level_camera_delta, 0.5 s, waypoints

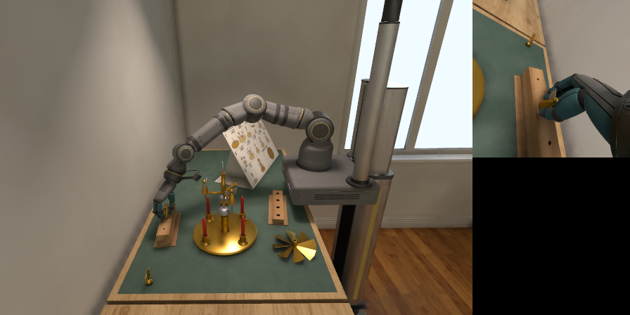R -248 548 777, 0 100 0, -64 0 -76, 16, tips 13 24 105, 20 53 106, 6 52 106. Base. Camera 1414, -1 40 92, 100 1 0

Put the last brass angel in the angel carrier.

R499480500500500500485t501510497i499496499m499498498 B500500500
